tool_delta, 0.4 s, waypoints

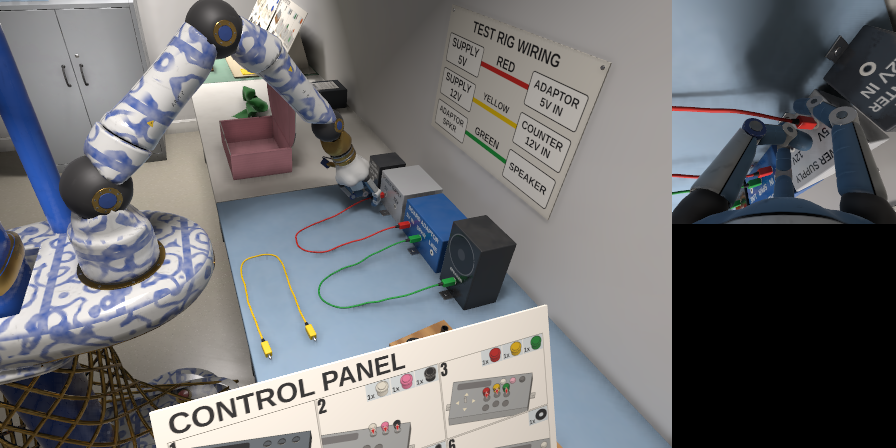R 105 636 966, 44 89 15, 84 -46 29, 28, tips 0 24 115, 19 10 146, -18 10 146. Base. Camera 669, 2 60 80, 100 -4 0

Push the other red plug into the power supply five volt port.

R500499499499500500499t500500500i500500500m500500500
